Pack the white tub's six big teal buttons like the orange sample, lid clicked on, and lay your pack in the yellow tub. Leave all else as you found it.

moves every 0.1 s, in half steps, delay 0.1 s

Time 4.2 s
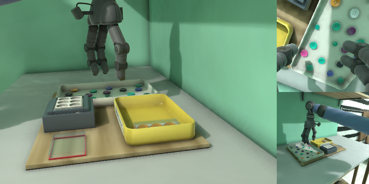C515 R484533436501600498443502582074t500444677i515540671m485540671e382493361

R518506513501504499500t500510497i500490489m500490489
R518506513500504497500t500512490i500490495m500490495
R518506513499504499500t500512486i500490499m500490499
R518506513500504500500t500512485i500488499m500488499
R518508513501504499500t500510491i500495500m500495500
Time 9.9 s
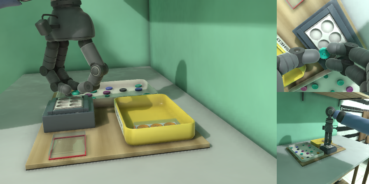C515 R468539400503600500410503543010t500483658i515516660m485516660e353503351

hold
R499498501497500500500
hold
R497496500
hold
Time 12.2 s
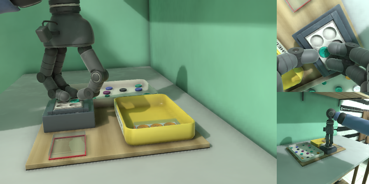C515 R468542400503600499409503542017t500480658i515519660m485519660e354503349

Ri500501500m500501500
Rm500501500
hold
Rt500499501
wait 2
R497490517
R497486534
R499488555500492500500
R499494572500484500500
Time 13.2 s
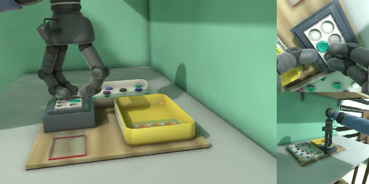C515 R468540405503600499409503541018t500479659i515519660m485519660e357502352

R499496586500478500500
R499498592501472499500
R499500598503468500500
R498500599501468501500
R498500599500470500500
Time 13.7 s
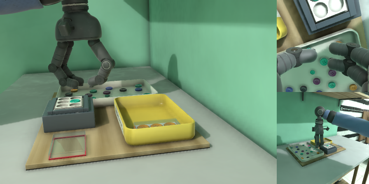C515 R468541433502600499401502514018t500479659i515519660m485519660e366497361

R499502595501470499500
R499504586503470500500
R499504575503470500500
R498508557503474500500
R497510534503480500500
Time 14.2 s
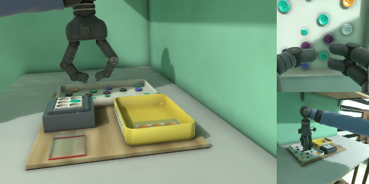C515 R468543453503600500401503489018t500479659i515519660m485519660e376492369

R497506517
hold
hold
hold
R497520500499500499500
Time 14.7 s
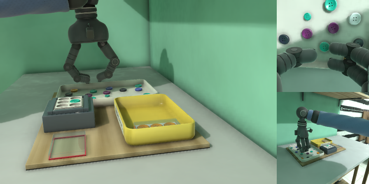C515 R468544457502600501402503483018t500479659i515519660m485519660e377491370

R497540500499498499500
R499536499
R499518499
R496506501
hold
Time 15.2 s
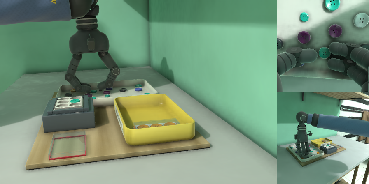C515 R468552457503600500402503482018t500479659i515519660m485519660e381492366

R497496500
hold
Rt500505500i500496500m500496500
Ri500495500m500495500
Rt500505500i500495500m500495500
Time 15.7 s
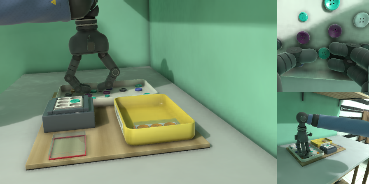C515 R468552457503600500402503482014t500481659i515518660m485518660e380492366

Rt500500499i500499499m500499499
Rt500502498i500498499m500499499
hold
hold
Rt500503499m500498500
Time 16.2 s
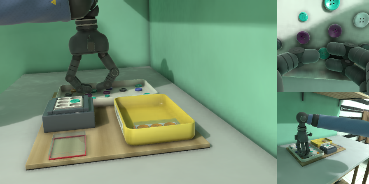C515 R468552457503600500402503482010t500483658i515515660m485515660e380492366

hold
Ri500497499m500498499
hold
R497496500
R499490499
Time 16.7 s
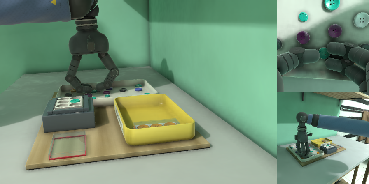C515 R468552457503600500402503482010t500483659i515515660m485515660e380492366

R497480494
R496470479
R496464459
R498466434500498500500
R499470415500496500500
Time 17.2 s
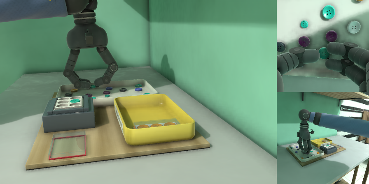C515 R468545450503600501402503481010t500483659i515515660m485515660e373494366

R498478402497494500500
R499482398497492500500e462516482
R498484397497492500500e463518475
R498484397497492500500e469520461
R498484397497490500500e471518455
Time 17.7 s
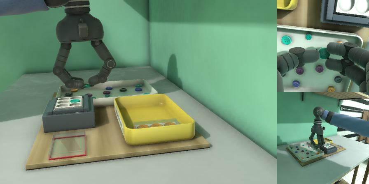C515 R469540420503600501403503474010t500483659i515515660m485515660e359499361

R499486398499490499500e476516456
R498490408499492499500e479512468
R498494419497492500500e484508479
R498500442497492500500e491508477
R497504463e498508470
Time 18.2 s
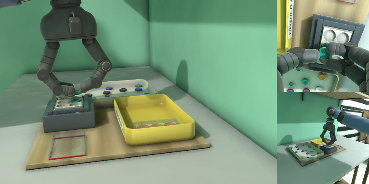C515 R469538398503600502406503467010t500483659i515515660m485515660e352502353

R497504480497498500500e503506477
Re506502489
hold
hold
R499502501
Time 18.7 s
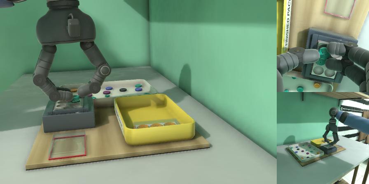C515 R469539394503600500406503465010t500483659i515515660m485515660e352503350

R500508500
R499510499
R497506500
hold
hold
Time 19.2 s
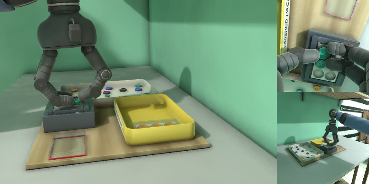C515 R470542394503600500406502465010t500483659i515515660m485515660e352503349

hold
Rt500501499i500498499m500499500
Rt500501500i500499500m500499500
Rt500498500i500502500m500502500
Rt500497500i500503500m500503500
Rt500496500i500504500m500504500
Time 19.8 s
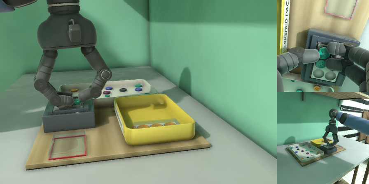C515 R470542394503600500406503465012t500482659i515517660m485516660e352503349

hold
hold
hold
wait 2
R506494514
R514490531
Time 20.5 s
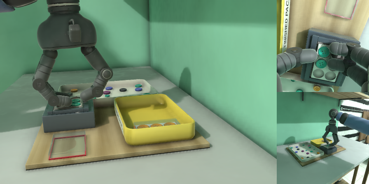C515 R471541396503600500406503465018t500479659i515519661m485519660e353503349

R524488549501502499500
R531490562
R537492573500504500500
R540492582500506500500
R542494586501506499500
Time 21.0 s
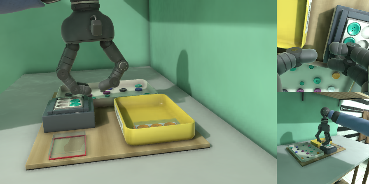C515 R481540416503600500405502469018t500479659i515519661m485519660e368499354

R543496585501506499500
R537502576503506500500
R531508565
R520516545501504499500
R510518524
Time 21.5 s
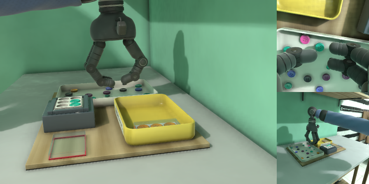C515 R489543432502600500404502473018t500479659i515519661m485519660e384493360

R503510508503502497500
R499500501
hold
hold
R497522503501500501500
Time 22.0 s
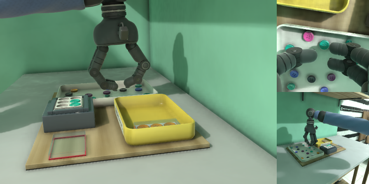C515 R490544434503600501404503474018t500479659i515519661m485519660e385493359

R497542503
R497536500
R497518500500500500500
R497504500
hold
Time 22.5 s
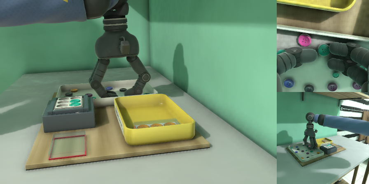C515 R490552434502600501404502474018t500479659i515519660m485519660e386493357

hold
hold
Rt500506500i500494500m500495500
hold
Rm500495500
Rt500501498i500499498m500501499
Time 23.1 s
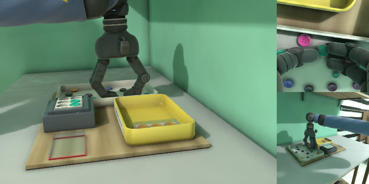C515 R490552434502600501404502474011t500482660i515517661m485515660e386493357

Rt500502497i500498497m500501499
Rm500501499
Rt500504499i500496499m500499500
hold
Rt500503499
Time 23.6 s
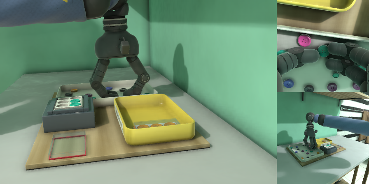C515 R490552434502600501404502474011t500483659i515517660m485515659e386493357

hold
hold
R497490500
R496480499
R490468490
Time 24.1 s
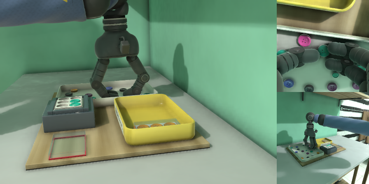C515 R490551434502600501404502474011t500483659i515517661m485515659e385493357

R479460479
R460462461500504500500
R446468444500510500500
R439474434497516500500e432528472
R437480432497520500500e435526466
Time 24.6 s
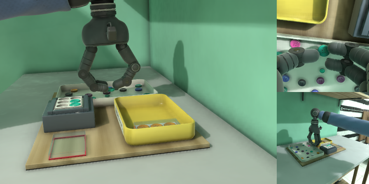C515 R481542424503600502402503479011t500483659i515517661m485515659e370499355

R443484438499522501500e442520471
R449488447499522501500e450516476
R460494461499518501500e465512479
R473500473499514501500e480508483
R486500486e494502492
